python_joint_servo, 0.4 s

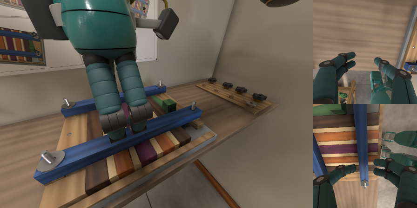R joints 84 38 -64 122 -96 97 93, 325 -29 106, 1 1 -100, -99 -11 -1, 35, tips 0 -27 130, 12 26 131, -12 26 131. L joints 125 84 -121 127 -77 63 -28, 363 276 131, 1 -1 -100, 10 -99 1, 44, tips 0 31 145, 12 -30 147, -12 -30 146. Torso joints 477. Base. Head -22 33. Camera 191 -33 210, 78 -31 -55, -37 -93 0
right.servo_j([1.466, 0.659, -1.119, 2.121, -1.667, 1.696, 1.616])
right.gripper.move(0.035)
right.move_thumb(0.000, -0.027, 0.130)
right.move_index(0.012, 0.026, 0.131)
right.move_middle(-0.012, 0.026, 0.131)
left.servo_j([2.175, 1.473, -2.111, 2.213, -1.348, 1.107, -0.485])
left.gripper.move(0.044)
left.move_thumb(0.000, 0.031, 0.145)
left.move_index(0.012, -0.030, 0.147)
left.move_middle(-0.012, -0.030, 0.146)
torso.move(0.477)
base.move(0.000, 0.000, 0.000)
head.move(-0.382, 0.580)

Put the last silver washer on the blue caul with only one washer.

right.servo_j([1.357, 0.971, -1.038, 2.273, -1.615, 1.675, 1.450])
right.move_thumb(0.000, -0.026, 0.130)
left.servo_j([2.175, 1.473, -2.111, 2.213, -1.349, 1.108, -0.484])
